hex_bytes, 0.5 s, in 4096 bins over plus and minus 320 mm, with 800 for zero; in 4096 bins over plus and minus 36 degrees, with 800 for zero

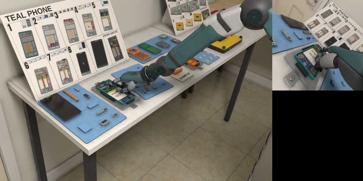R 1 703 955, -17 98 8, -86 -19 48, 0, tips 33 78 95, 28 121 116, 6 41 64. Base. Camera 1507, 4 58 81, 100 -7 0

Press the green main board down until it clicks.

8028207A5800800800FFF8008008008037D6808800800800800800800
